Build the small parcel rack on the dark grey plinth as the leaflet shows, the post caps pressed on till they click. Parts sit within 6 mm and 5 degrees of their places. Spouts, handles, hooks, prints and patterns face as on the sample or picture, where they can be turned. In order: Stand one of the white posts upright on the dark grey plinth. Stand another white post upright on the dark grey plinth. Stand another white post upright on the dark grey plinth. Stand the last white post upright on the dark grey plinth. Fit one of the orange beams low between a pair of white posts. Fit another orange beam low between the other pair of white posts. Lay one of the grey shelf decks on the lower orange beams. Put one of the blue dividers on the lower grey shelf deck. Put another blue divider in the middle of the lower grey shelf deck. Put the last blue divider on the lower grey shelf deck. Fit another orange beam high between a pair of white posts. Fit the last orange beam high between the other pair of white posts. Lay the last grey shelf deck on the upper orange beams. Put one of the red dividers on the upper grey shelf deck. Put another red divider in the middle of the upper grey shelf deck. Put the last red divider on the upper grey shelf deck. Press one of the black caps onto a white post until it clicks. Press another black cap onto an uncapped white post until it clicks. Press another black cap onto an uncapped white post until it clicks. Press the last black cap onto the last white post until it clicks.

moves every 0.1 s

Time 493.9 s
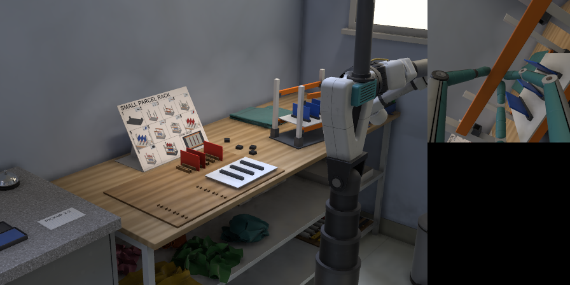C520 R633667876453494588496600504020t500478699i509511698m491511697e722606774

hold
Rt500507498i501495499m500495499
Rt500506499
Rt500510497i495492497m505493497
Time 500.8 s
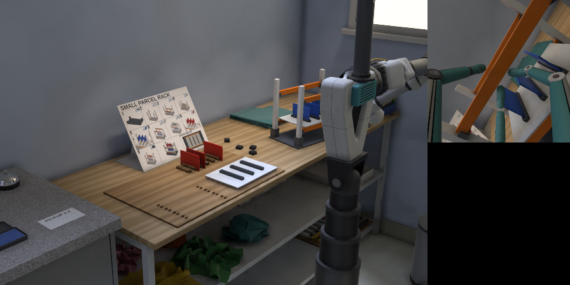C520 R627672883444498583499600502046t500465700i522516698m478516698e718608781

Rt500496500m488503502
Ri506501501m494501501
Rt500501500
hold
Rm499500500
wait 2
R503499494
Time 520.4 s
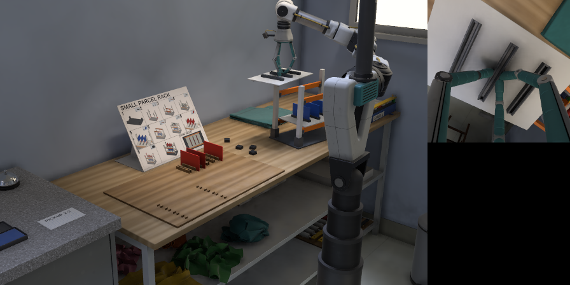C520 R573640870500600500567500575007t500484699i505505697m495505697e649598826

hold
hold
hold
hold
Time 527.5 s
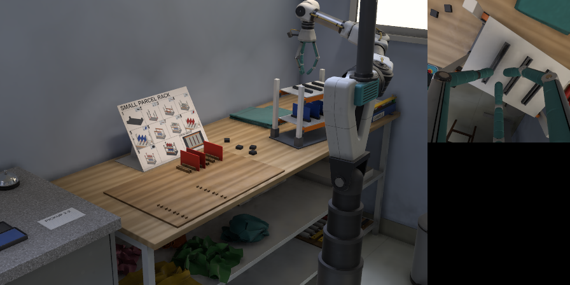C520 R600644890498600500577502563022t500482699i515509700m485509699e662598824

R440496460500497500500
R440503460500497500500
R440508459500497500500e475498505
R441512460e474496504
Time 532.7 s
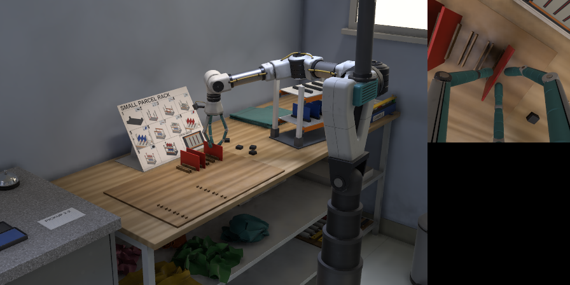C520 R495709824500600501567500575021t500483700i514508700m485508700e586619813

Rt500505500i495497500m505497500
Rt500505500i495497500m505497500
Rt500505500i495497500m505497500
R500499498t500505500i495497500m505497500
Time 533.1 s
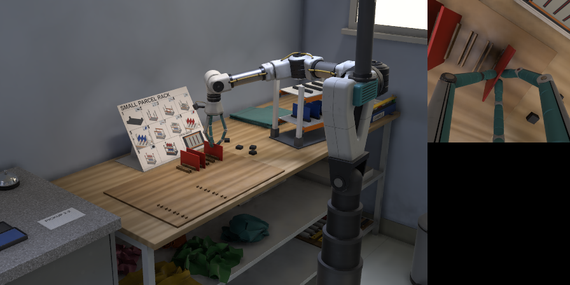C520 R496709824500600501567500575007t500490700i508505700m492505700e586619814

Rt500501500i495497500m505497500
Rt500501499i498499499m502499499
Rt500507498i494496497m506496497
Rt500512496i489493495m511493495
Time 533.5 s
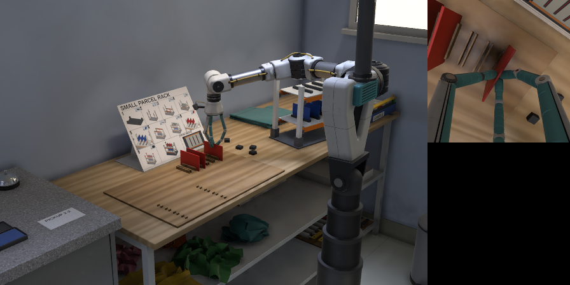C520 R496709824500600501567500575002t500491699i505504700m494504699e586619813

Rt500514495i485490493m514490493
hold
Ri487490493
hold
hold
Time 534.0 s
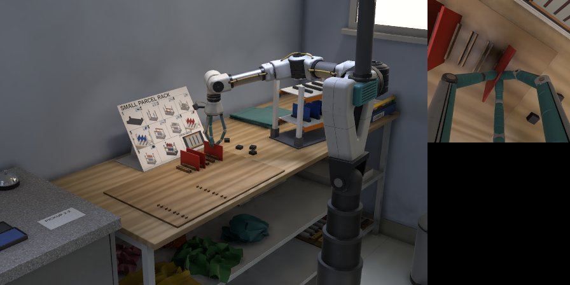C520 R496709824500600501567500575001t500492699i504504699m495504699e586619813

R501491499
R501482499
R502466500
R504452501i488489494m512489494e505476504
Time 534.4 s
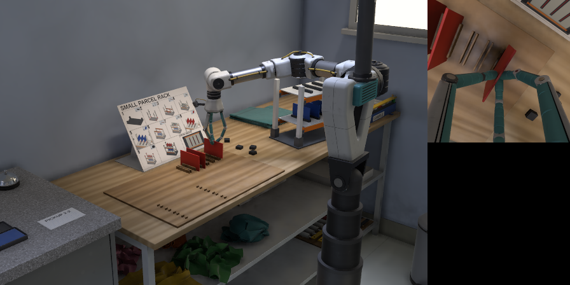C520 R496705824500600501567500575000t500492699i504504699m495504699e587617814

R509440505e509469506
R516436509
R524436513499501499500
R530439518
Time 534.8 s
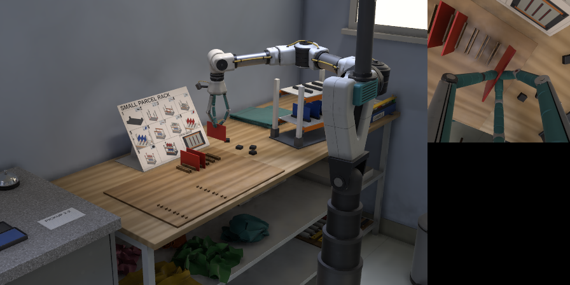C520 R500685827500600501567500574000t500491699i504503699m495503699e593606817

R535442521500501499500
R539445524500502500500e534475512
R542449525i489488494
R545453528500502499500
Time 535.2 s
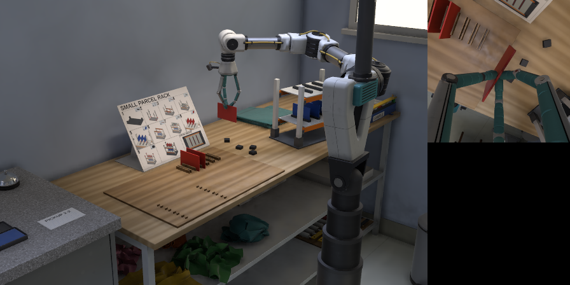C520 R513666835500600500568500573000t500491699i505503699m495503699e604598821

R547457529500502499500
R549459530
R550462531500502499500m511489494
R551464532501502499500e537490505
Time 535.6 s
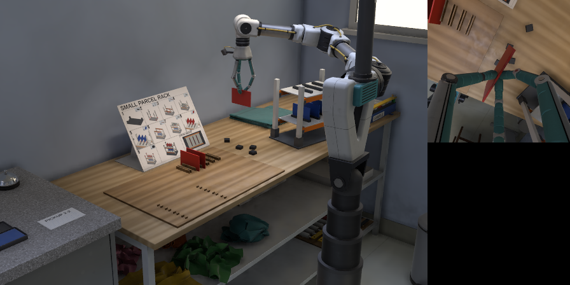C520 R527654844500600500569500572000t500491699i505503699m495503699e618593824

R552467532501502499500e539490503
R553469533501502499500e537490502
R554471533500502499500
R555473534500503499500
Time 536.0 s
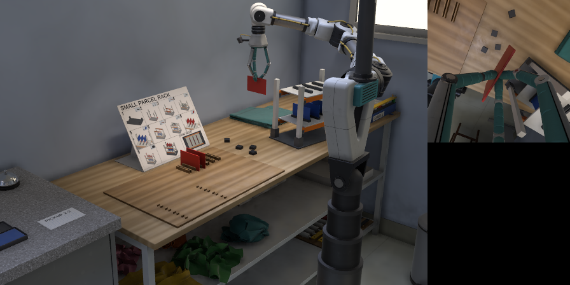C520 R547642858500600501571499570000t500491699i505503699m495503699e631590825

R555475534
R556477535501502500500
R557478535501502500500i490489494m510489494
R557480535501503499500
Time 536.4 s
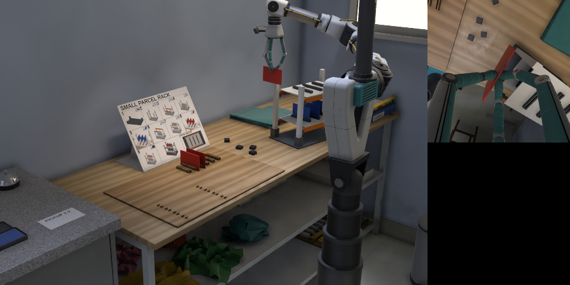C520 R565634870500600501573499568001t500491699i505503699m495503699e642590826

R557483535e522499498
R557484536500502499500e519498497
R558487536500502499500e517499497
R559489536501503499500e515500498
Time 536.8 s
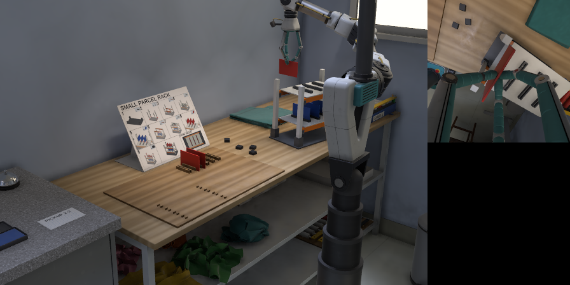C520 R585629883501600501575499566001t500491699i505503699m495503699e649590825

R559492536
R559494536501503499500
R559499536
R558504536501502499500i486492493m514492493
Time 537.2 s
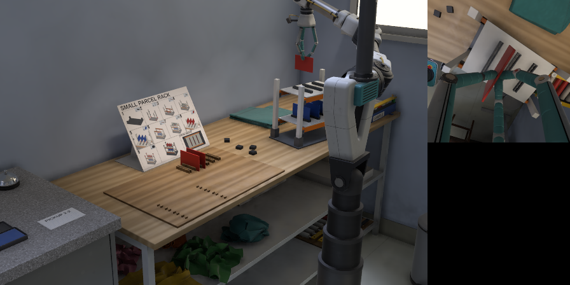C520 R605628896501600501577498564001t500491699i505503699m495503699e653590824

R556512535501502499500
R553519532501502500500
R544530525501502500500e502509502
R533537518e506513501
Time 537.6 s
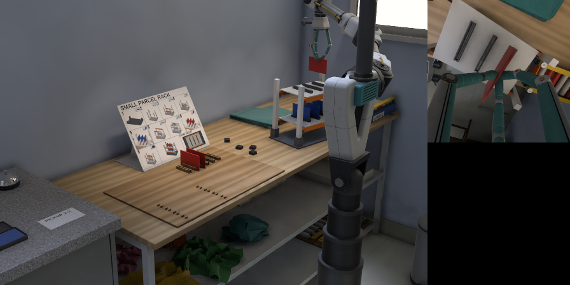C520 R623634908501600501578498562000t500491699i504503699m496503699e654592825

R519535509501501499500e507513500
R509527502
R502515498
R500506497
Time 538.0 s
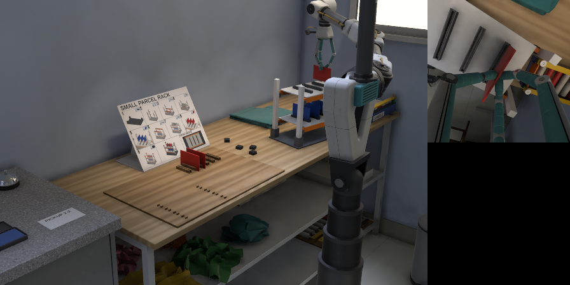C520 R628644911502600502579497561000t500491699i504503699m496503699e658596825

hold
hold
Ri486490493m513490493
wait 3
R499498496
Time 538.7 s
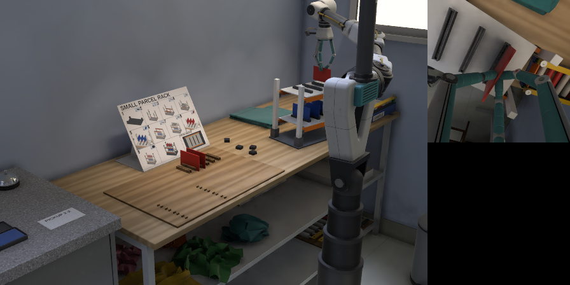C520 R628645911502600502579497561000t500491699i504503699m495503699e658596825

hold
hold
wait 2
R501499496
R501500496500500501500
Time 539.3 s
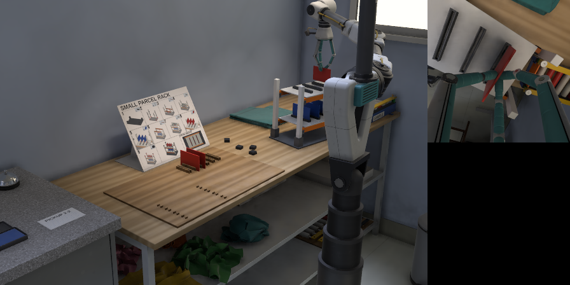C520 R627645911502600502579497561000t500491699i504503699m495503699e658596825

R501500496
R502501496500500502500
R502501496499500502500
R502502495499500502500
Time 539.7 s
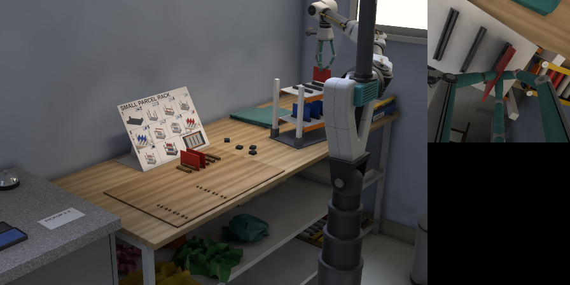C520 R628646910500600502579499561000t500491699i504503699m495503699e660597824

R502503496499499502500i487489493
R501504496
R501504497
R500505497
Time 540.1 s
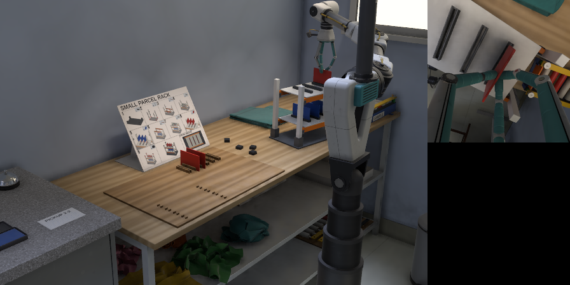C520 R628647910499600501579501562000t500491699i505503699m496503699e661598824

R500505497
R500505497
R500505497
R500505497
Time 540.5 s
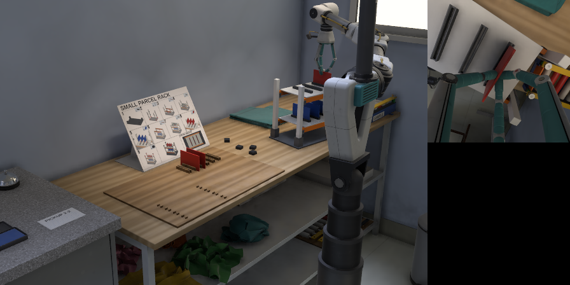C520 R628650910499600501578501562000t500491699i504503699m496503699e662599824

R500504497
R500503497
Ri486491493m514492493
hold
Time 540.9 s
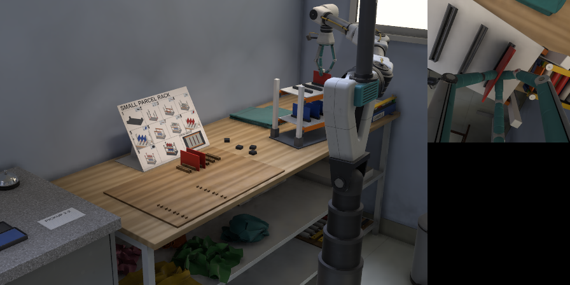C520 R628651909499600501579501562000t500491699i504503699m496503698e662599824

R500499498
hold
hold
R501499498
hold
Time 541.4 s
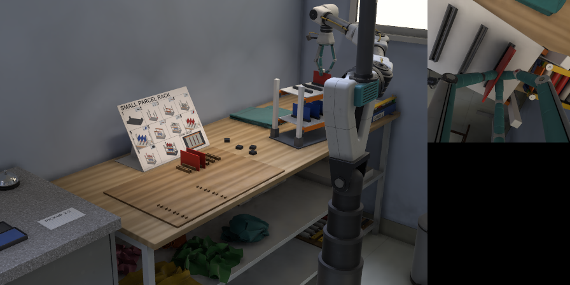C520 R628651910499600501578501562000t500492699i504504699m496504698e662599824

hold
Rt500511496i488491494m512491494
Rt500505499i494496498m506496498
Rt500499500i500501500m500501500
Ri501501500m499501500
Rt500499500i501500500m499501500
Rt500498500i502500500m498500500
Rt500496500i503501500m497501500
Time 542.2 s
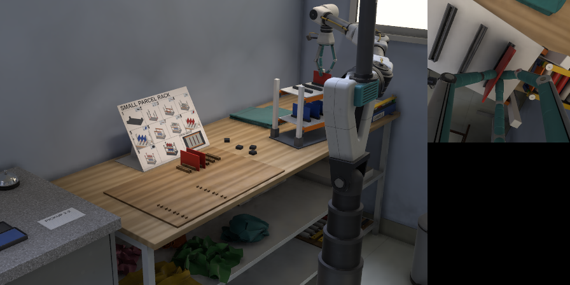C520 R628651910499600501578501562005t500489699i506505699m494505699e662599824

Rt500491500i510505500m491504500
Rt500493500
Rt500497500i506503500m494503500
hold
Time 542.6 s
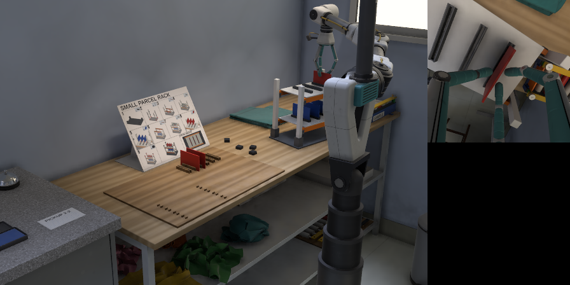C520 R628651910499600501578501562024t500481699i516510699m485509699e662599824

hold
R500491497
R499484497
R495474494
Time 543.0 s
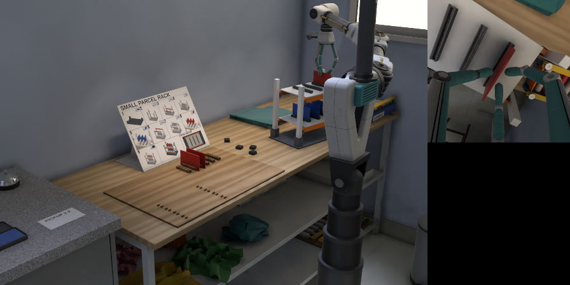C520 R628649910499600501578501562024t500481699i516510699m484510699e662598824

R488468489
R475471479
R461478470500499500500
R451488463500498500500
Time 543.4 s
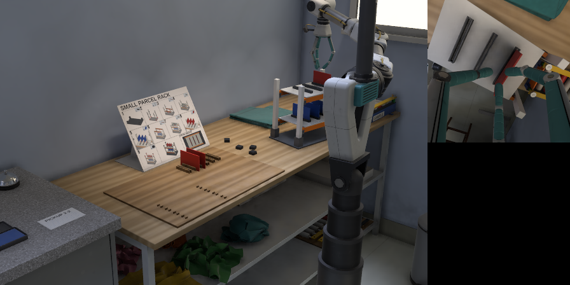C520 R621640905498600501578501562024t500481699i516510699m484510699e661596824

R446496460500498500500e501500499
R444502458500498500500
R444505458500498500500
R444508458499498500500
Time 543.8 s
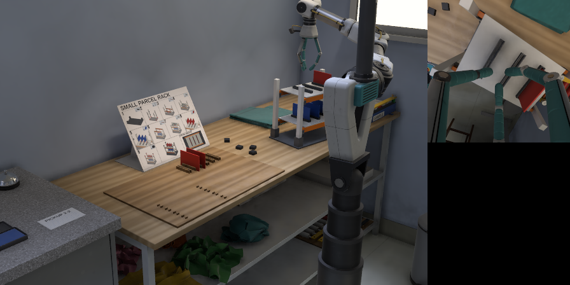C520 R603640892499600502577500564024t500481699i516510699m484510699e661596824

R444510458499498500500
R444511458499498501500e484500504
R445512459e483498503
R445513459500498501500
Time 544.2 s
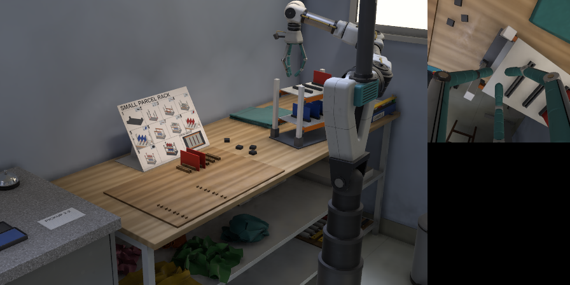C520 R584644878499600501575500566024t500481699i516510699m484510699e656596825

R446514459500498500500
R445516459
R446516460499498500500
R446517460499498500500
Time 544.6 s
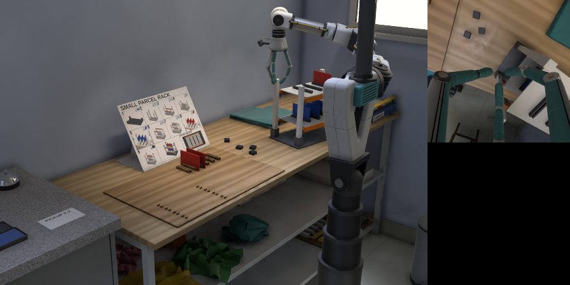C520 R565650865500600501574499567024t500481699i516510699m484510699e647596826

R446517460e466501502
R446519460500498501500e465499501
R446519460500498501500
R447520460500498501500
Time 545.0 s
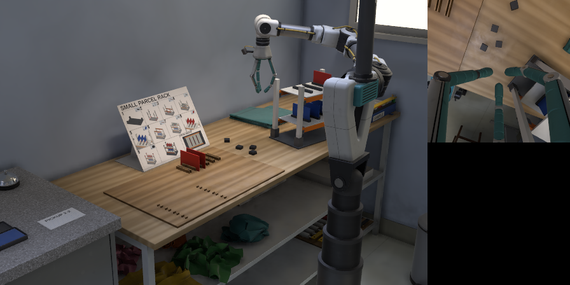C520 R547656852500600501572500569024t500481699i516510699m484510699e635596827

R446520461500498500500
R447521461500498500500
R447522461500498500500e455505493
R447522461500498501500
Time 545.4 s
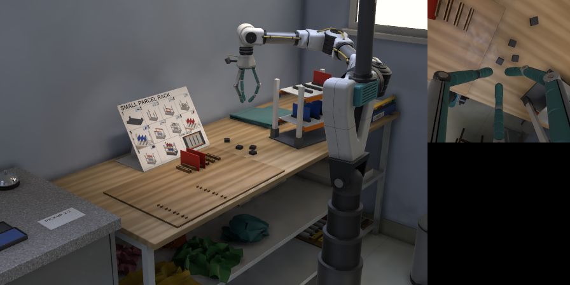C520 R531663841500600501571500570024t500481699i516510699m484510699e619597825

R447523461500498501500
R448524461500498501500
R448526462500498500500
R449527462500498500500e451512481
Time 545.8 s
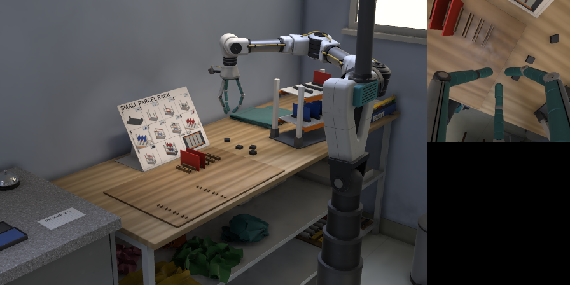C520 R513671829500600500569500572024t500481699i516510699m484510699e603600821

R449528462500498500500
R450529463
R450531463500498501500
R452534465
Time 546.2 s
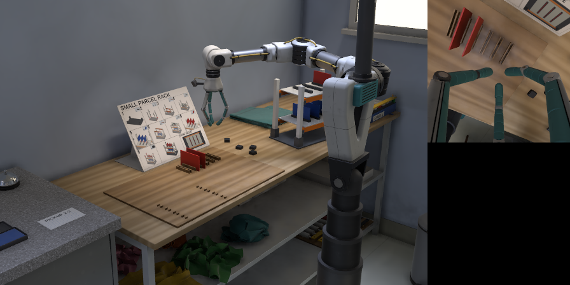C520 R493683815501600500568500574024t500481699i516510699m484510699e585605813

R454537466501498501500e455522467
R460540470e459523467
R468541476e466524470
R481536485
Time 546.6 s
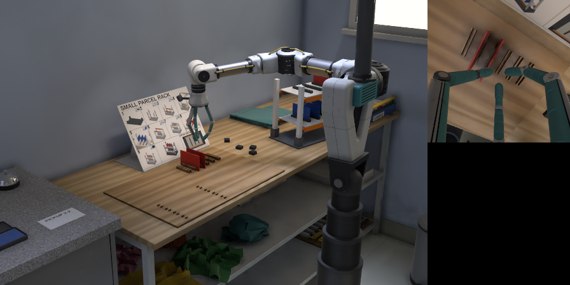C520 R479696805500600500567499575024t500481699i516510699m484510699e571613802

R491527492500499501500
R498515497
hold
hold
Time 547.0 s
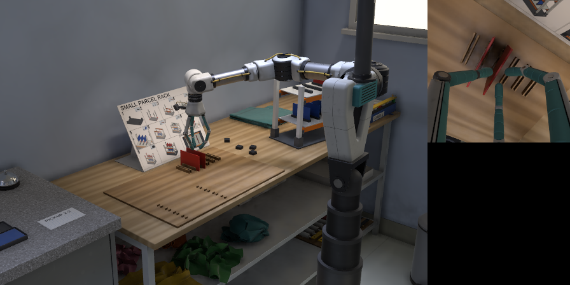C520 R476703803500600500566500575024t500481699i516510699m484510699e568617799

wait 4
R501499499
hold
hold
R501499499
hold
hold
R501500498
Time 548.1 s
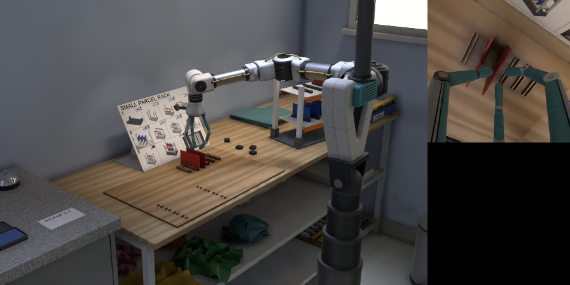C520 R477704804500600500566500575024t500481699i516510699m484510699e569617800

R502501497500501499500
R502503497
R502504497
R501505498500501500500
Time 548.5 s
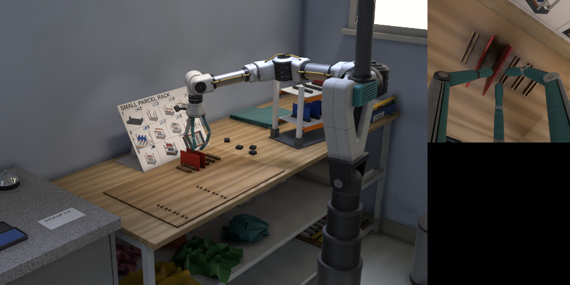C520 R477705803501600500567500575024t500481699i516510699m484510699e568618799

R501505498
R501505499
R501505499
R500505499
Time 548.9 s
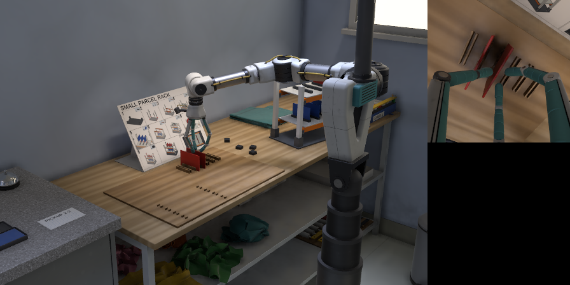C520 R477707803500600500567500574024t500481699i516510699m484510699e568619799

R500505499
R500504498
R501504498
hold
